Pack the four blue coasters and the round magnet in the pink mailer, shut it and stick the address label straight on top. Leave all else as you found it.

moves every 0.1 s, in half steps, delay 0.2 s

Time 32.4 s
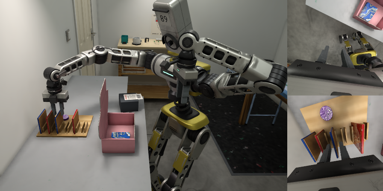C527 R401650488500600500600500502027e446585543 L542591427500600500480500598040e607560409

hold
hold
R502498499500500500473
hold
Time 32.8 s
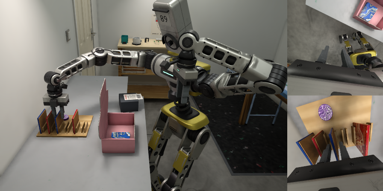C527 R400654488500600500600500502027e446587543 L542591427500600500480500598040e607560409

R500500500
hold
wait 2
R501476502
R501450502
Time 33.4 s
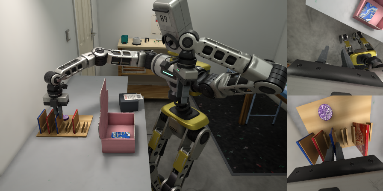C527 R401654488500600500600500502008e446587543 L542591427500600500480500598040e607560409

R500420500
R500400500
R502390499e514448489
R508394504500498500500
